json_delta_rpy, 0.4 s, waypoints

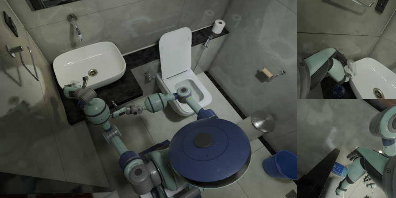R 566 231 42, 87 49 -9, -48 87 5, 96, tips 15 -12 123, 21 106 124, 4 106 125, -13 107 122. L 663 356 256, 69 -21 -69, -30 -96 0, 18, tips 15 -27 124, 24 -64 125, 6 -57 125, -10 -43 55. Camera 17 265 1094, 40 -27 -87, -46 -88 6

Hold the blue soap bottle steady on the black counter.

{"right": {"position": {"x": 39.7, "y": 100.3, "z": 14.9}, "rotation": {"roll": -4.1, "pitch": 0.2, "yaw": -2.8}, "thumb": {"thumb_x": 0.0, "thumb_y": 0.1, "thumb_z": 0.0}}, "left": {"position": {"x": 0.0, "y": -0.1, "z": 0.1}, "rotation": {"roll": 0.0, "pitch": -0.1, "yaw": -0.1}, "grip": 0.03, "thumb": {"thumb_x": 1.0, "thumb_y": -13.3, "thumb_z": -3.7}, "index": {"index_x": -1.0, "index_y": 6.2, "index_z": -1.9}, "middle": {"middle_x": -0.3, "middle_y": 7.0, "middle_z": -2.8}, "ring": {"ring_x": 0.0, "ring_y": 0.6, "ring_z": 0.5}}}
